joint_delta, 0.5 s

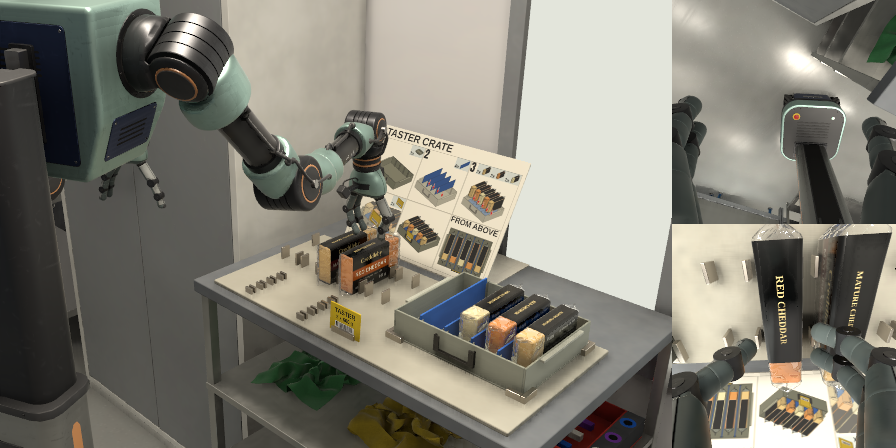R joints 33 10 64 7 -93 -72, 607 -332 136, 8 -4 -100, 39 92 0, 44, tips 0 -31 145, 12 30 147, -12 30 147. L joints 22 -4 88 -4 -110 90, 524 215 160, -1 0 -100, 0 -100 0, 126, tips 0 75 145, 12 -74 147, -12 -74 147. Torso joints 904. Base. Camera -911 -841 843, 86 33 -40, 36 -93 1

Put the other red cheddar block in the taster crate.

R504502478506515497501t500500500i500499500m500499500 B500500500
